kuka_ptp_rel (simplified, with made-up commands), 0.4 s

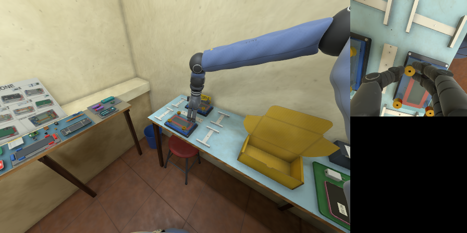R joints 114 21 -116 103 -69 17 6, 750 -39 66, 0 0 -100, -96 28 0, 16, tips 0 -20 177, 15 17 177, -15 19 178. Torso joints 555. Base. Camera 141 7 580, 76 10 -64, 12 -99 0

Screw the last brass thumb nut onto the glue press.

PTP_REL {A1 -2.98, A2 1.24, A3 4.28, A4 -0.37, A5 -3.92, A6 -1.92, A7 41.51}
GRIP(0.7)
SET_torso({t1 0.9})
